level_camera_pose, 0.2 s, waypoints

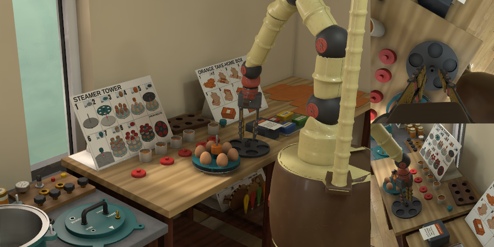R 262 860 2112, 0 100 0, 97 0 -24, 37. Base. Camera 928, 0 36 93, 100 0 0
R566715778500600500597500476037 B500500500

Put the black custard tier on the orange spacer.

R565719778
